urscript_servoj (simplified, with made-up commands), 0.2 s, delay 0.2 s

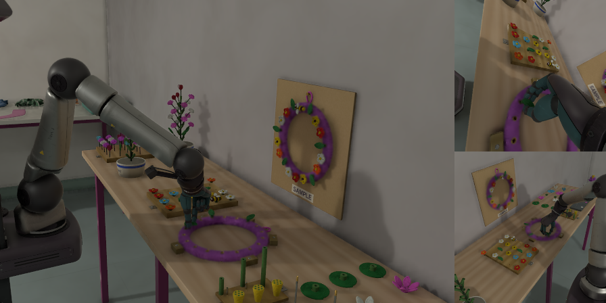R joints 61 24 18 100 33 66 -113, 413 -214 44, 0 0 -100, 60 80 0, 13, tips 15 33 124, 24 60 125, 6 61 125, -10 42 56, -22 42 51. Torso joints 466. Base. Camera -92 -1206 557, 51 82 -26, 85 -52 3
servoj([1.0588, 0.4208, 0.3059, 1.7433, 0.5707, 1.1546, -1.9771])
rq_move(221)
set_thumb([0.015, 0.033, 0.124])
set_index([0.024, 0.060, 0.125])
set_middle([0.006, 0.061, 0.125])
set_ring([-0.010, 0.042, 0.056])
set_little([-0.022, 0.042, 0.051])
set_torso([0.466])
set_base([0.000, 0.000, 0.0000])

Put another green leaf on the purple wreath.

servoj([1.0574, 0.4317, 0.3056, 1.7467, 0.5713, 1.1422, -1.9840])
rq_move(196)
set_thumb([0.015, 0.027, 0.125])
set_index([0.025, 0.065, 0.125])
set_middle([0.006, 0.067, 0.125])
set_ring([-0.010, 0.041, 0.056])
set_little([-0.021, 0.041, 0.051])
